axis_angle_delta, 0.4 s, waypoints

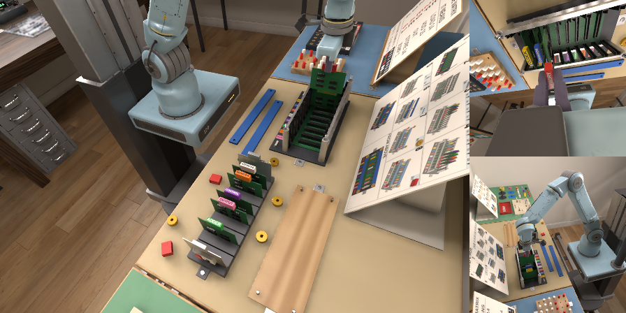R 526 93 179, 0 1 -100, -1 -100 -1, 9. Base. Camera 629 -546 567, -37 53 -76, 88 46 -11

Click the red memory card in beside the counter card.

position: 0.0 0.0 -6.4; rotation: -0.08 -1.00 -0.03 0.3; gripper: 0.0
